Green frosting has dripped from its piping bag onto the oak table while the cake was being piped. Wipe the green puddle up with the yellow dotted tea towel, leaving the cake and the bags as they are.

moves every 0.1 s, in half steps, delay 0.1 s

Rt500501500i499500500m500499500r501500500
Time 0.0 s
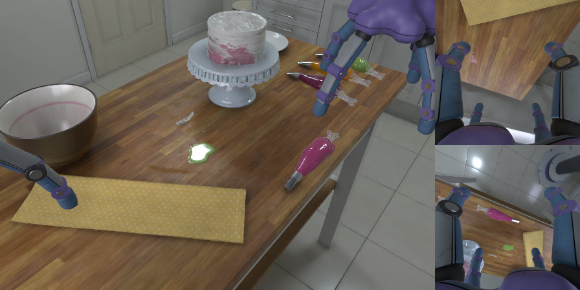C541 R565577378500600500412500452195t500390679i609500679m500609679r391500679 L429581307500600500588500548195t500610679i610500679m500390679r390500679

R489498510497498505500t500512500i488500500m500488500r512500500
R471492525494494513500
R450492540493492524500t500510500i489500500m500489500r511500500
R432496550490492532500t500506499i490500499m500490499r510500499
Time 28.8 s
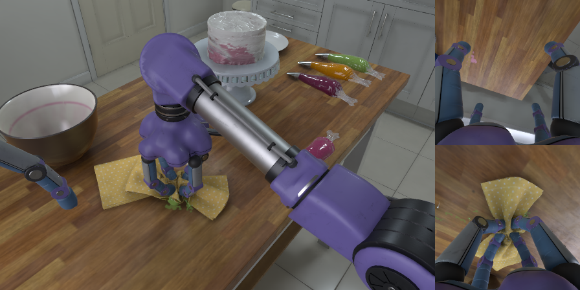C541 R480627369497600503423500436014t500484678i517500678m500517678r481500678 L429581307500600500588500548195t500610679i610500679m500390679r390500679

hold
hold
hold
hold
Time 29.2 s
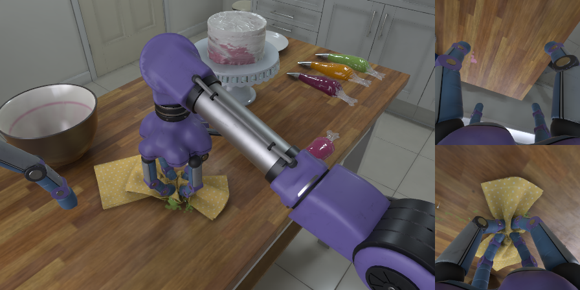C541 R480627369497600503423500436014t500484678i517500678m500517678r481500678 L429581307500600500588500548195t500610679i610500679m500390679r390500679

hold
hold
hold
hold
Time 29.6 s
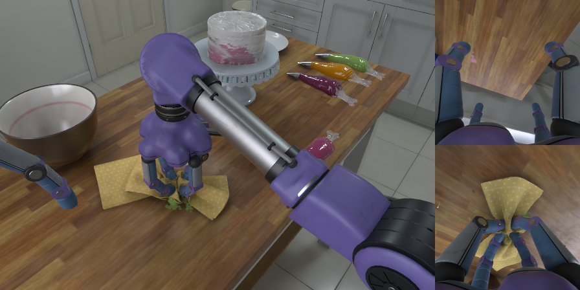C541 R480627369497600503423500436014t500484678i517500678m500517678r481500678 L429581307500600500588500548195t500610679i610500679m500390679r390500679

hold
hold
hold
hold
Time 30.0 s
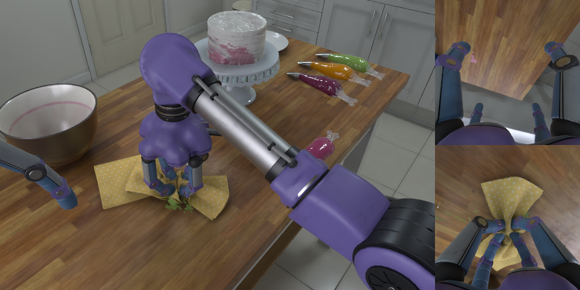C541 R480627369497600503423500436014t500484678i517500678m500517678r481500678 L429581307500600500588500548195t500610679i610500679m500390679r390500679

hold
hold
hold
hold
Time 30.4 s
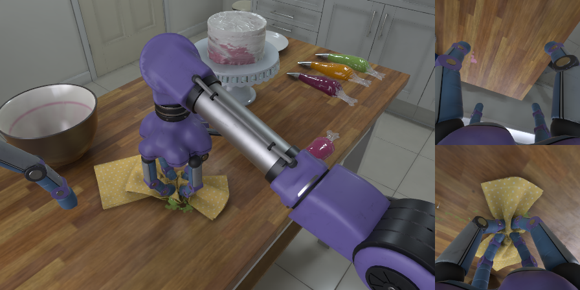C541 R480627369497600503423500436014t500484678i517500678m500517678r481500678 L429581307500600500588500548195t500610679i610500679m500390679r390500679

hold
hold
hold
hold
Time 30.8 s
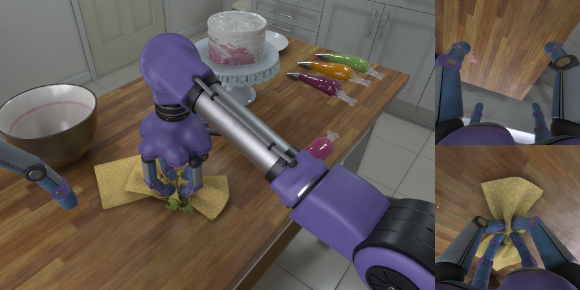C541 R480627369497600503423500436014t500484678i517500678m500517678r481500678 L429581307500600500588500548195t500610679i610500679m500390679r390500679

hold
hold
hold
R499488495
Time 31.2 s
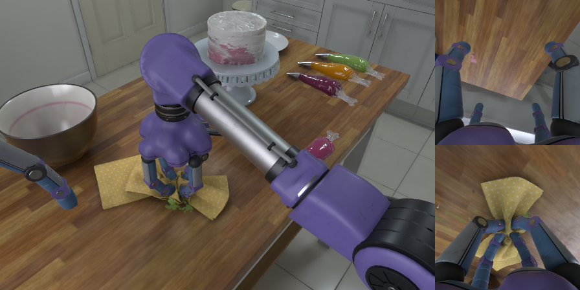C541 R480627369497600503423500436014t500484678i517500678m500517678r481500678 L429581307500600500588500548195t500610679i610500679m500390679r390500679

R498472487
R496470467
R496484449
R496506453
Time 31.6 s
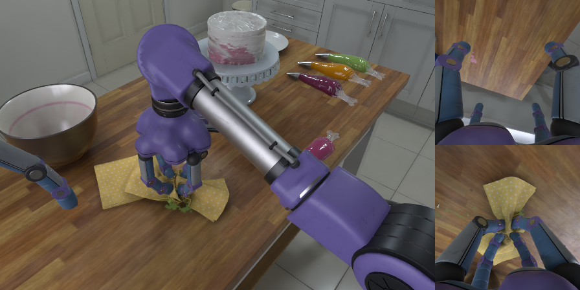C541 R479622363497600503423500436014t500484678i517500678m500517678r481500678 L429581307500600500588500548195t500610679i610500679m500390679r390500679

R497522470
R498528487
R500524496
R514516499
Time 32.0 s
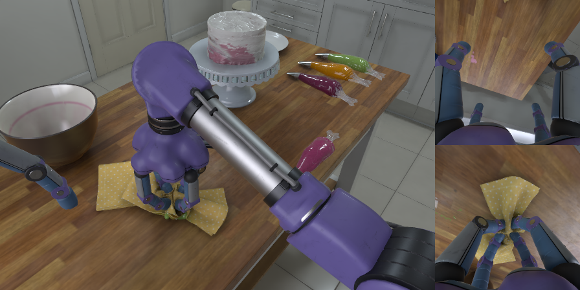C541 R479627359497600503423500436014t500484678i517500678m500517678r481500678 L429581307500600500588500548195t500610679i610500679m500390679r390500679

R522508502
R508506507
R481504507
R465504504498500499500
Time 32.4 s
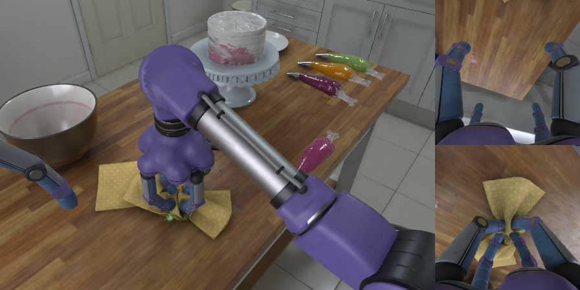C541 R479627360497600503423500436014t500484678i517500678m500517678r481500678 L429581307500600500588500548195t500610679i610500679m500390679r390500679

R465504500
R493504496
R524504491
R543504491
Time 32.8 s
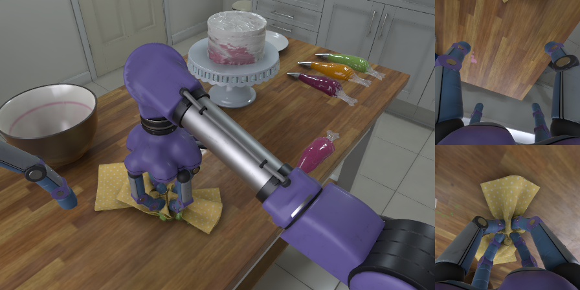C541 R477627359497600502423499436014t500484678i517500678m500517678r481500678 L429581307500600500588500548195t500610679i610500679m500390679r390500679

R543504491
R512506491
R478504494
R456504492
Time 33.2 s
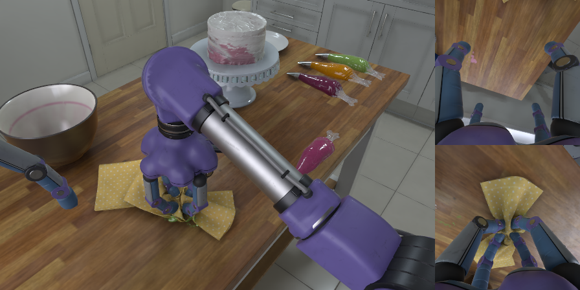C541 R480627358497600502423499436014t500484678i517500678m500517678r481500678 L429581307500600500588500548195t500610679i610500679m500390679r390500679

R457504490
R484504483
R515504476
R534504471
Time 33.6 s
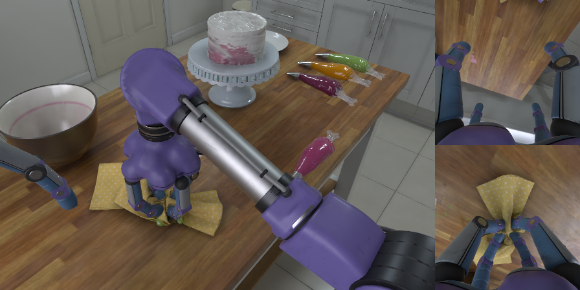C541 R477627355497600502423499436014t500484678i517500678m500517678r481500678 L429581307500600500588500548195t500610679i610500679m500390679r390500679

R532504470
R505504473
R474504473
R456504473
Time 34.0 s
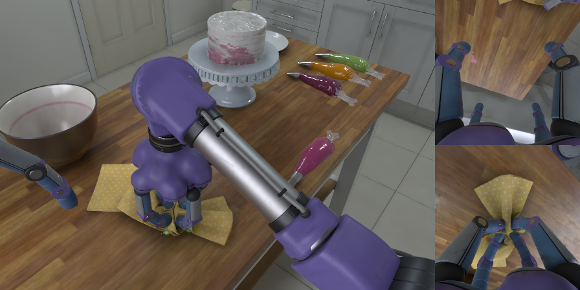C541 R478627349497600503423499436014t500484678i517500678m500517678r481500678 L429581307500600500588500548195t500610679i610500679m500390679r390500679

R456504473
R478504475
R499504478
hold
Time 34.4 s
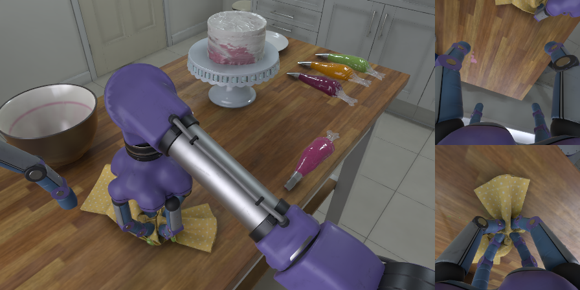C541 R473627345498600502423500436014t500484678i517500678m500517678r481500678 L429581307500600500588500548195t500610679i610500679m500390679r390500679

R501504494
hold
hold
hold
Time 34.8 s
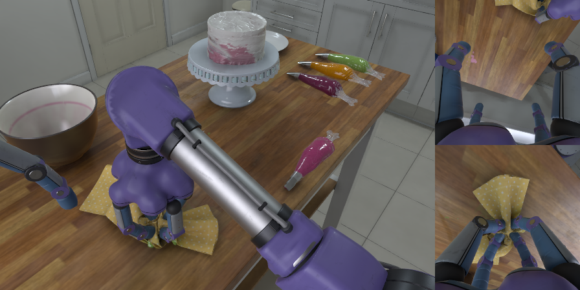C541 R473627344497600502423500436014t500484678i517500678m500517678r481500678 L429581307500600500588500548195t500610679i610500679m500390679r390500679

hold
hold
hold
hold
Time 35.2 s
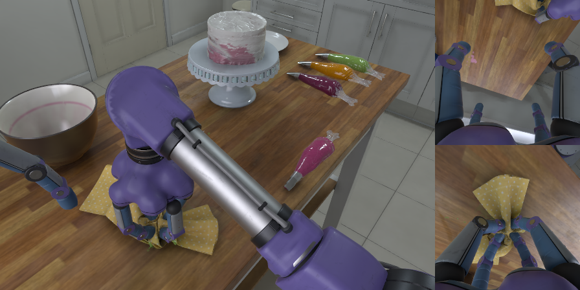C541 R473627344497600502423500436014t500484678i517500678m500517678r481500678 L429581307500600500588500548195t500610679i610500679m500390679r390500679

hold
hold
hold
hold
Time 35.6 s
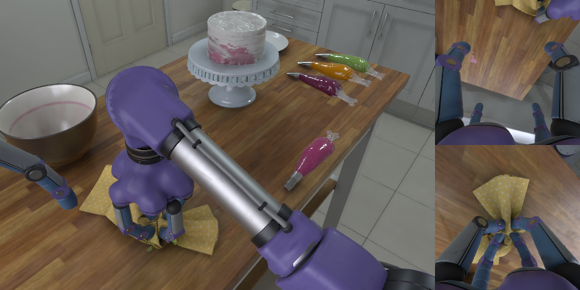C541 R473627344497600502423500436014t500484678i517500678m500517678r481500678 L429581307500600500588500548195t500610679i610500679m500390679r390500679

hold
hold
hold
hold
